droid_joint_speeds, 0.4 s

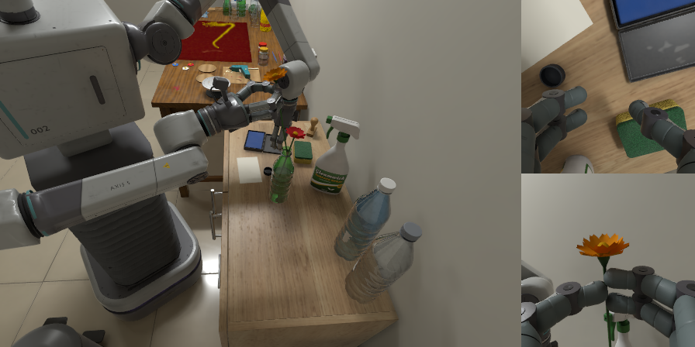R joints 93 -1 -95 87 -71 -24 -119, 439 376 381, 21 94 26, 98 -22 2, 0, tips 0 -9 129, 12 5 131, -12 5 130. L joints 28 127 -55 118 -66 48 112, 323 532 87, 0 0 -100, -44 90 0, 38, tips 0 28 145, 12 -27 147, -12 -27 146. Torso joints 202. Camera 813 11 658, -52 46 -72, 61 79 7

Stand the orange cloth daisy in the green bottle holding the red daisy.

[-0.20, -0.18, -0.18, -0.36, -0.47, -0.03, 0.38, 1.00, 0.000, 0.000, 0.000, 0.000, 0.000, 0.000, 0.000, 0.000, 0.000, 0.00, 0.00, 0.00, 0.00, 0.00, 0.00, 0.00, 0.70, 0.000, 0.000, 0.000, 0.000, 0.000, 0.000, 0.000, 0.000, 0.000, 0.000]
